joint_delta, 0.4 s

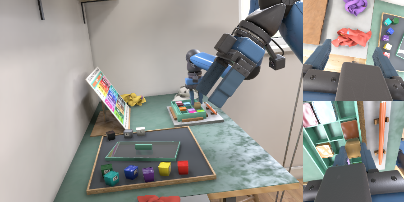R joints 74 11 90 0 -102 28, 199 -624 72, 0 1 -100, -98 21 0, 31. L joints -11 3 139 0 -103 0, 495 131 313, 63 -13 -77, -20 -98 0, 94. Torso joints 720. Camera 750 650 457, -24 -94 -25, -96 27 -10

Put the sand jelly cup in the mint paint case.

R500500486500515500515
